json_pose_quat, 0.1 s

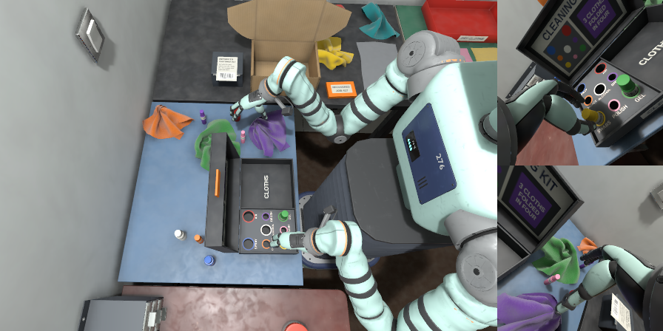R 468 -222 152, 0 0 -100, 100 0 0, 81, tips 13 -10 103, 18 89 104, 3 90 105. L 367 149 85, 0 0 -100, -100 0 0, 39, tips 13 -14 105, 18 -65 105, 3 -65 105. Base. Camera 488 243 870, -2 -39 -92, -100 1 2
{"right": {"position": [0.468, -0.222, 0.152], "rotation": [0.001, -0.707, -0.707, 0.001], "gripper": 0.081, "thumb": [0.013, -0.010, 0.103], "index": [0.018, 0.089, 0.104], "middle": [0.003, 0.090, 0.105]}, "left": {"position": [0.367, 0.149, 0.085], "rotation": [0.000, -0.707, 0.707, -0.002], "gripper": 0.039, "thumb": [0.013, -0.014, 0.105], "index": [0.018, -0.065, 0.105], "middle": [0.003, -0.065, 0.105]}, "base": [0.000, 0.000, 0.000]}

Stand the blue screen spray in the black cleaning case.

{"right": {"rotation": [0.000, -0.707, -0.707, 0.000]}, "left": {"position": [0.374, 0.159, 0.104], "rotation": [0.001, -0.707, 0.707, -0.001], "thumb": [0.013, -0.013, 0.105], "middle": [0.004, -0.064, 0.105]}}
